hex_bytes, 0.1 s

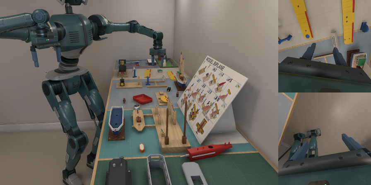R -440 233 1084, 0 100 0, -60 0 -80, 110. L 129 394 1669, -1 100 -1, 91 0 -42, 58. Base. Camera 500, -1 34 94, 100 2 0

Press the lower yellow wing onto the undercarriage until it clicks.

8008008008008008000008EA8B283C8027FC6F278A800800800
